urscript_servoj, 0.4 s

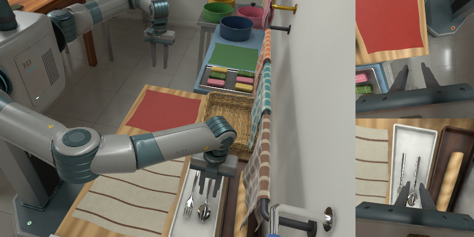R joints 92 20 -97 58 95 -86 -53, 774 -182 865, 0 0 -100, 100 0 0, 31. L joints 88 75 -77 128 97 -99 -36, 440 394 938, 0 -1 -100, -100 1 0, 43. Torso joints 623. Base. Camera 779 -694 1616, -16 73 -67, 97 24 3
servoj([1.6063, 0.3568, -1.6933, 1.0094, 1.6546, -1.4957, -0.9204]) # right
rq_move(193) # right
servoj([1.5416, 1.3007, -1.3449, 2.2360, 1.6903, -1.7254, -0.6317]) # left
rq_move(169) # left
set_torso([0.623])
set_base([0.000, 0.000, 0.0000])

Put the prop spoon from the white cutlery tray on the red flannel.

servoj([1.5838, 0.3583, -1.7033, 1.0130, 1.6462, -1.4688, -0.9183]) # right
servoj([1.5511, 1.3026, -1.3620, 2.2369, 1.6877, -1.7169, -0.6328]) # left
set_torso([0.625])
set_base([0.000, 0.000, -0.0003])
